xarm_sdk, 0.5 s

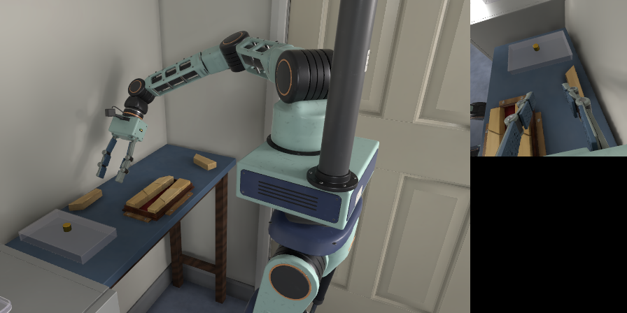R 600 47 99, -8 66 -75, 99 13 0, 58. Base. Camera -212 723 625, 44 -79 -42, -87 -50 2
arm.set_servo_cartesian([600.1, 46.8, 99.5, -180.0, -41.6, 97.2])
arm.set_gripper_position(356)
base.move(0.0, 0.0, 0.0)

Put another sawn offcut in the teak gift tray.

arm.set_servo_cartesian([661.2, 85.3, 87.1, -180.7, -40.4, 97.0])
